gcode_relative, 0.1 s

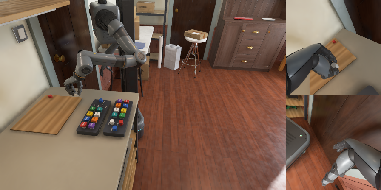R 28 -368 568, -25 1 -97, 97 0 -25, 96, tips 17 -13 122, 29 106 123, 6 107 125, -18 107 121. L 336 433 902, 1 1 -100, -82 57 -1, 16, tips 17 -29 123, 25 -61 125, 6 -63 125, -13 -41 57. Base. Camera 271 1337 1468, -30 -76 -58, -93 36 1

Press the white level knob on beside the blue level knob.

T2 G91 G1 X-18.6 Y12.2 Z1.3 A-0.1 B-0.3 C0.7 S0.8
